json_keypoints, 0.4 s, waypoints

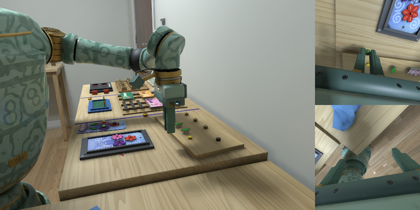R 385 -256 1025, 0 0 -100, 0 -100 0, 110. L 557 131 865, 2 -1 -100, -54 84 -2, 12. Base. Camera 702 -398 1103, -30 90 -31, 95 30 -3
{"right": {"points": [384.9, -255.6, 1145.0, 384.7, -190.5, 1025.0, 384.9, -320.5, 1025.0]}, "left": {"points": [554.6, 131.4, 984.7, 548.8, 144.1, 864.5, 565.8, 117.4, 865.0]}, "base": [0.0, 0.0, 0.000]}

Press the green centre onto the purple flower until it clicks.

{"right": {"points": [384.7, -255.6, 1145.0, 384.6, -190.6, 1025.0, 384.8, -320.6, 1025.1]}, "left": {"points": [460.6, 114.0, 978.5, 453.8, 124.4, 858.4, 468.4, 101.6, 858.7]}, "base": [0.1, 0.1, 0.000]}
